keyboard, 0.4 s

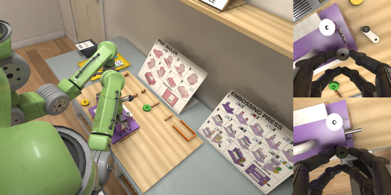R -85 742 511, 0 100 0, 46 0 -89, 21, tips 18 -18 146, 18 19 147, -18 6 146, -18 -6 146. L -128 741 703, 0 100 -1, -16 1 99, 21, tips 20 19 146, 18 -18 147, -18 -6 146, -18 6 146. Base. Camera 895, 7 74 67, 100 -9 0

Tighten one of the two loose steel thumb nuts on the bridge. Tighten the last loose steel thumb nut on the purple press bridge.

R> z10 thumb 0 -7 0 index 0 8 0 middle 0 10 0 ring 0 -10 0 L> z10 thumb -1 7 1 index 0 -7 0 middle 0 -9 0 ring 0 9 0
